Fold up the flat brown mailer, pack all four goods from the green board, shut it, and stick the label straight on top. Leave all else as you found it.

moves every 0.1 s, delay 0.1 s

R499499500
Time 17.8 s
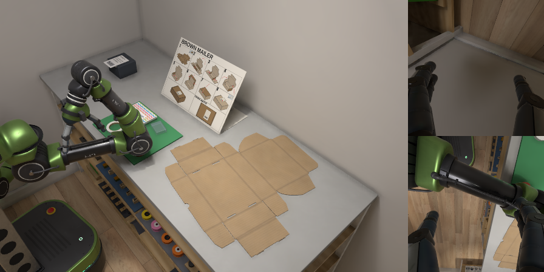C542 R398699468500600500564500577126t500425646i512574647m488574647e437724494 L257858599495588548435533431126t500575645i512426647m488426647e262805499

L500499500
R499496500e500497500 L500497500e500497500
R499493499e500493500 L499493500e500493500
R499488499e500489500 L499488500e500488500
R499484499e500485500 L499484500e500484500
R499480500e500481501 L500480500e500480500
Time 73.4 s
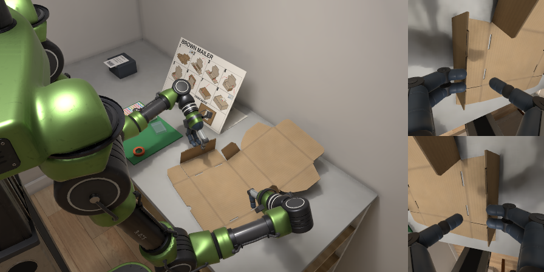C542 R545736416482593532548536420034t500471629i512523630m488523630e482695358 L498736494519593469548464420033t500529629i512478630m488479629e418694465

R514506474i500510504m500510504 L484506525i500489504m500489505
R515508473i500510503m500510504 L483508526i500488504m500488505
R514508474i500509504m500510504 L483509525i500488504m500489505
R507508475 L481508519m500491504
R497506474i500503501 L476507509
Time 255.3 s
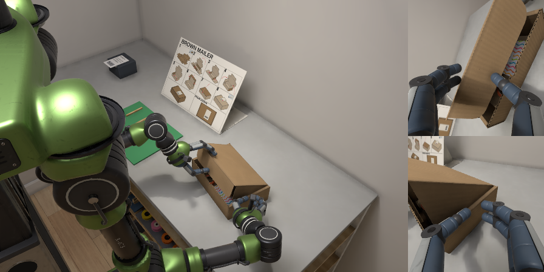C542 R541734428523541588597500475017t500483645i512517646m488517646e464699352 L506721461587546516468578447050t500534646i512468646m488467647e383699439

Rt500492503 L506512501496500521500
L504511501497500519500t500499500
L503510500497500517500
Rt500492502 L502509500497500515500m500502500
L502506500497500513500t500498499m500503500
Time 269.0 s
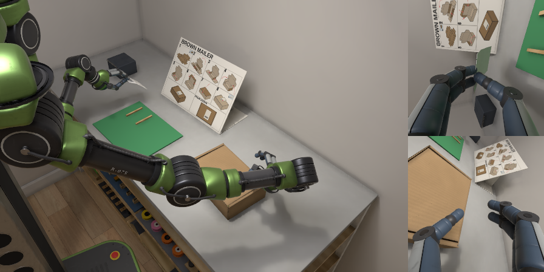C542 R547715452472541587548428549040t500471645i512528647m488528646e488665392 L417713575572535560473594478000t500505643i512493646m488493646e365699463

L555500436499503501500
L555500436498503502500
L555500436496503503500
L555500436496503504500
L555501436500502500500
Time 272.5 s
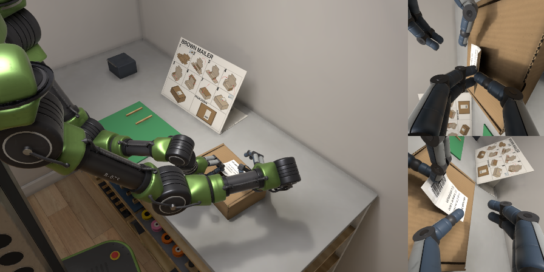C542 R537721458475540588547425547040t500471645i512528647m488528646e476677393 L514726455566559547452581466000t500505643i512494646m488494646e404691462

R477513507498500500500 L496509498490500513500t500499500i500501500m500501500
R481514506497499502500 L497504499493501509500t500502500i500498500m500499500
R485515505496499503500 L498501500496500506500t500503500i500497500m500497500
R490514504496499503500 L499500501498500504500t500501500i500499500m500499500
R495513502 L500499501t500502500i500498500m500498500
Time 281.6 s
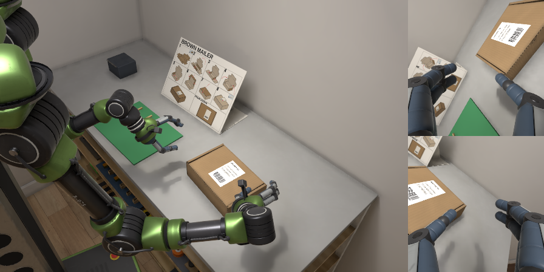C542 R546709420544534583583450476066t500458646i512541646m488540646e450694374 L477704476580550534485571431066t500542645i512460646m488459647e356699474

done
